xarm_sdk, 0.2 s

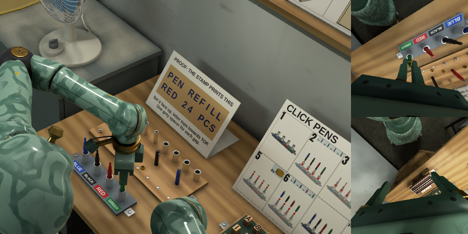R 349 6 244, 0 0 -100, 0 100 0, 110. L 325 403 102, 0 0 -100, 18 98 0, 12. Base. Camera 166 -478 1159, 22 70 -68, 97 -21 10
right.set_servo_cartesian([348.8, 6.5, 243.5, 180.0, 0.0, 180.0])
right.set_gripper_position(850)
left.set_servo_cartesian([325.1, 403.2, 101.7, 179.9, -0.3, 169.7])
left.set_gripper_position(91)
base.move(0.0, 0.0, 0.0)

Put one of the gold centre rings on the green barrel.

right.set_servo_cartesian([348.8, 6.6, 243.5, 180.0, 0.0, 180.0])
left.set_servo_cartesian([325.1, 403.0, 96.7, 179.9, -0.3, 169.7])
left.set_gripper_position(61)
base.move(-0.1, 0.0, 0.0)
